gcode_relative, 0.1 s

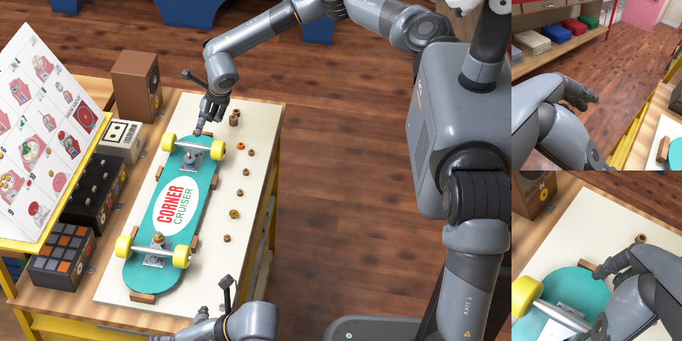R 620 -356 132, 31 37 -87, -12 -90 -42, 56, tips 17 -3 124, 28 95 127, 6 43 75, -13 41 66. L 590 289 165, 38 -61 -69, -76 -63 14, 96, tips 17 13 122, 29 -106 123, 6 -107 125, -18 -107 121. Camera 410 936 1313, 3 -69 -72, -100 -6 1

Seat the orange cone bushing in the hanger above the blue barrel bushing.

T1 G91 G1 X-10.8 Y-3.5 Z-1.3 A-1.3 B-1.1 C0.5 S44.2
T1 M100 (thumb) 0.1 2.8 -0.4
